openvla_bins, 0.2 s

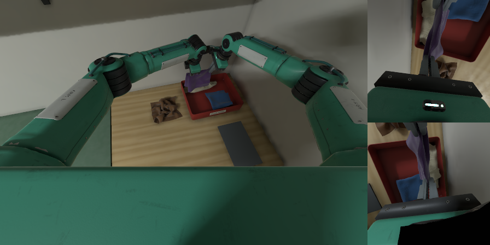R 155 -304 831, -29 25 92, -23 -96 19, 4. L 46 -280 819, -2 20 98, 23 95 -19, 4. Base. Head 0 60. Camera 815, 0 -50 -87

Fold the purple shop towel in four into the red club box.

128 128 128 128 128 128 9 128 128 128 128 128 128 5 128 128 128 128 128
